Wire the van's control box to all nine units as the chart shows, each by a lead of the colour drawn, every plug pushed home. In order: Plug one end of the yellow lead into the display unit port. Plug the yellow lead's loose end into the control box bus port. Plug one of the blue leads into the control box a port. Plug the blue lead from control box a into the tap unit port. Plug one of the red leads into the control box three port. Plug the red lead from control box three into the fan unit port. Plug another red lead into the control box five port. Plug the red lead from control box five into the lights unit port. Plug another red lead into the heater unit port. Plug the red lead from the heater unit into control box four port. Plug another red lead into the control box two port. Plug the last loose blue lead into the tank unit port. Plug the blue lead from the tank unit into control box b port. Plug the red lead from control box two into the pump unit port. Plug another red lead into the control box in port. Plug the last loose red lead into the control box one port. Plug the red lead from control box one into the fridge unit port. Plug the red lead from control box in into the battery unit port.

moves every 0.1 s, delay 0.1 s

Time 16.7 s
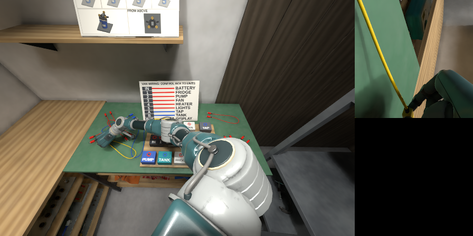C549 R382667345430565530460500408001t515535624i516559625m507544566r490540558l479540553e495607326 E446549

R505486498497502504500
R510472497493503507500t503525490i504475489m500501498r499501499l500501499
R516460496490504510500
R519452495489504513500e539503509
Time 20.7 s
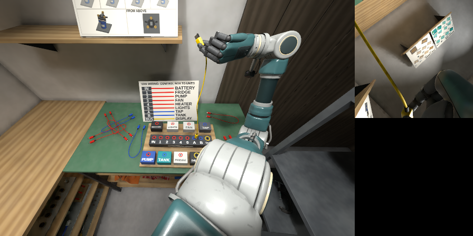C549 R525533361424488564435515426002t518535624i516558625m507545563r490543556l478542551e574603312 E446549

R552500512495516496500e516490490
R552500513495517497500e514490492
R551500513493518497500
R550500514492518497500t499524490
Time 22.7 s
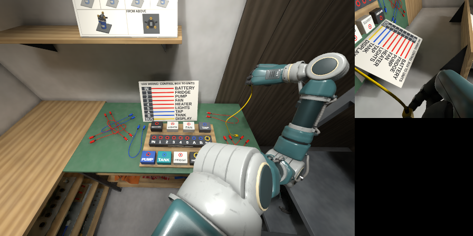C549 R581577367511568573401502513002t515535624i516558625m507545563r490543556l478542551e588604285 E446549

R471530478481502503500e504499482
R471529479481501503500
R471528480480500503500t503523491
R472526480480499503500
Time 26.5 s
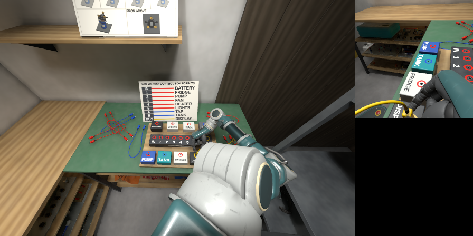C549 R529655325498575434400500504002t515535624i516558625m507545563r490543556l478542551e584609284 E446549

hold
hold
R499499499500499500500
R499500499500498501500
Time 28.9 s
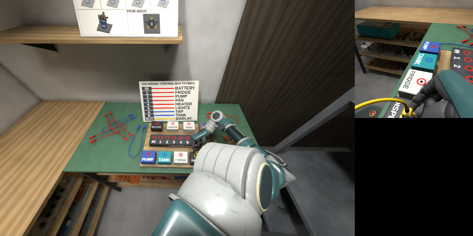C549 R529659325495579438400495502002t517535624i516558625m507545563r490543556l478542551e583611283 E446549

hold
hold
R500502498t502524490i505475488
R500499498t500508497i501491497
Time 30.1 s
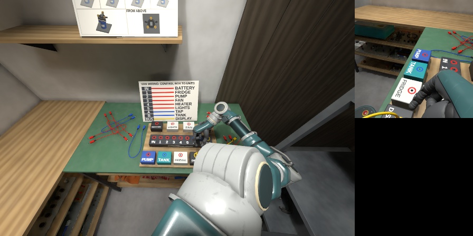C549 R530643330493583445400496506007t517531624i516562625m507545564r490542557l478541552e586608283 E446549

R505461501515510498500i499501501m500499507r500499504l501497504
R508464501515510498500t499500500l501498505
R514469503514510497500m500501504r500500502
R521476505514510496500m500500502r500500502
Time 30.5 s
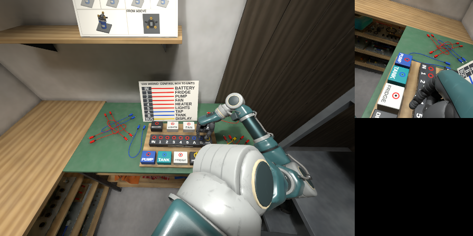C549 R533627333490594466402496520008t515530624i515564626m507543571r490541562l478539557e589605275 E446549

R527490507514510495500m499500502r500500502l500500502
R530503509514510495500r500500502
R530511509514510495500m500500502r500500502
R529515509514510494500r500500502
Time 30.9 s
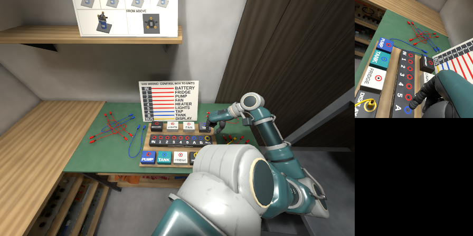C549 R546624337493599488406497534008t515530624i515563626m506544573r490540564l478539560e590605265 E446549

R528518508513510493500m500500501
R527519508513510492500
R526520509513510492500
R525521509513510492500
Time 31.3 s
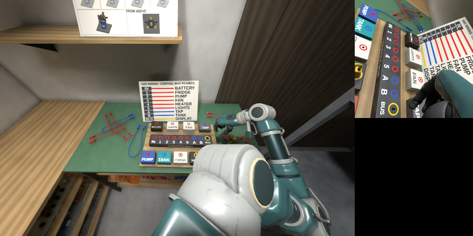C549 R559632342503600509412499548008t515530624i515563626m506543574r490540566l478539560e586608253 E446549

R525521509513510491500
R525521508513510490500
R525521508512510490500
R525521509512510490500
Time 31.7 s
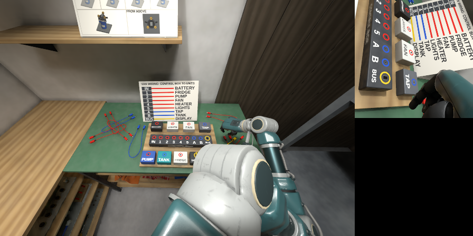C549 R571641346519595525420499561008t515530624i515563626m506543574r490540566l478539560e579613244 E446549

R525521510512510490500
R525521510511510490500
R526520510510510489500
R527520511510510488500
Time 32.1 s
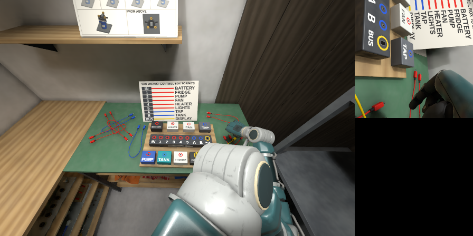C549 R584650351537586536430500572008t515530624i515563626m506543574r490540566l478539560e571618240 E446549

R529524512509509489500
R530527512507508491500
R522524509505505495500e492509511
R511518505
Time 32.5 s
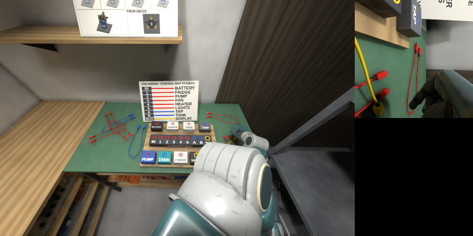C549 R598661356553575540440500580008t515530624i515563626m506543574r490540566l478539560e564623241 E446549

R503509502
hold
hold
hold
hold
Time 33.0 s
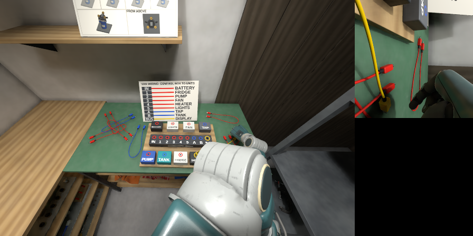C549 R600664357554574540440500580008t515530624i515563626m506543574r490540566l478539560e563624242 E446549

R498503499496499504500t500497500i500503499
R497506499493499509500
R498508499491499511500i500503500
R498508498491498511500
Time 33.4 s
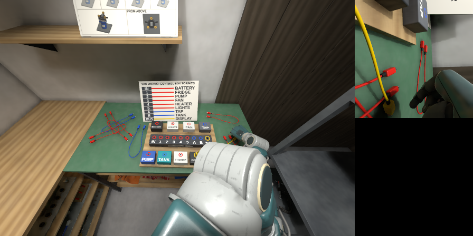C549 R599666356547581536440500580012t515528624i515565625m506544574r490540566l478539560e566623244 E446549

R498507498491498511500
R498508498492499510500
R498509499495499506500
R498510499
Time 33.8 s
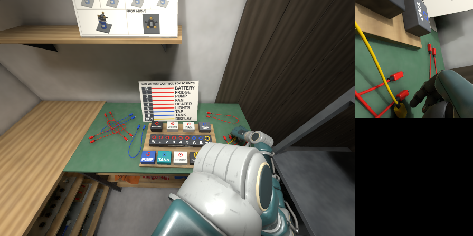C549 R598671355533591526438500578013t515528624i515566626m506544574r490540566l478539560e572620249 E446549

R498509500
R498507500
R497503499
R496501497
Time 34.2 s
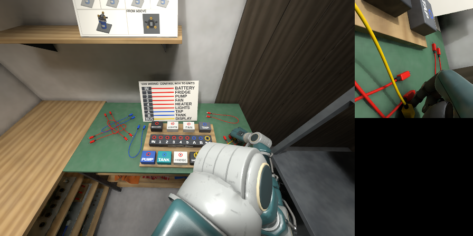C549 R598674355532591526437500578013t515528624i515566626m506544574r490540566l478539560e572621250 E446549

R495501496
R495500496
hold
R498500499
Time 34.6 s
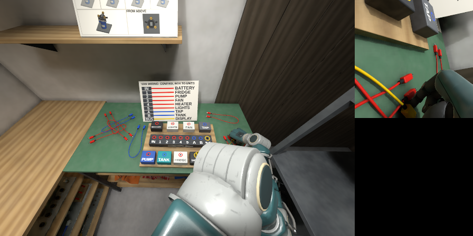C549 R596675354532591526437500578013t515528624i515566626m506544574r490540566l478539560e571621249 E446549

hold
hold
hold
Rt500502501i500497500
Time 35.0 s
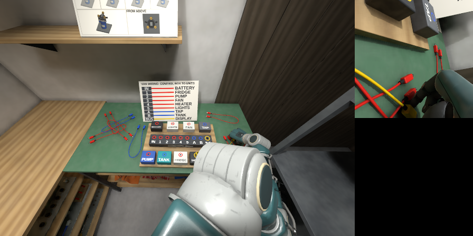C549 R596675354532591526437500578013t515528624i515566626m506544574r490540566l478539560e571621248 E446549

R498499501t500504501i500494500
Rt500505500
Rt500506500i501494500
Rt500506500i501494500
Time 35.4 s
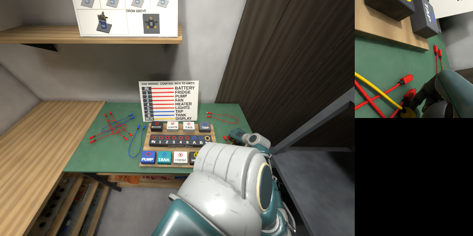C549 R596675354532591526437500578006t515531625i515561626m506544574r490540566l478539560e571621249 E446549

Rt500501500i501497500
Rt501510496i502489496m500500499r500500499l501500499
R499499500t502521492i503479491m500500497r500500497l501500497
R499494500t503529487i505473486
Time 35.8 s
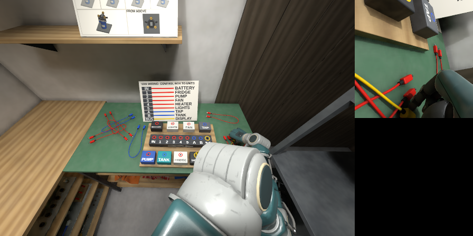C549 R596675354532591526437500578003t515533624i516558626m506544574r490540565l479539559e571621249 E446549

R499488500i505474487m500500497r500500497l501500497
R498481499t503528488i505473487m500500497r500500497l501500497e502498500
R498478499m500500497
R498486500m500500497r500500497l500500498
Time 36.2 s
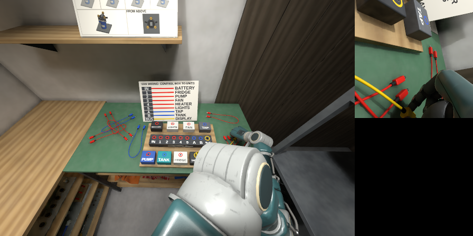C549 R596669354532591526437500578002t515534624i517558625m506544570r490540561l479539555e571621248 E446549

Rm500500497r500501497l500500498
R499499500
Rm500500497r500501498l500501498
R499497500
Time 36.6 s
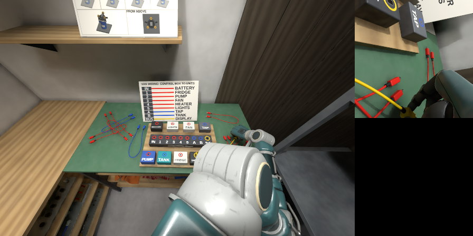C549 R596666354532591526437500578002t515535624i517558625m506544567r490541558l479539553e572620248 E446549

R498487500498500502500t503526489i504474487m500500497r499501498
R499475500496500505500
R500469501493500509500i504474488m500501498l500501499
R499468502490500513500
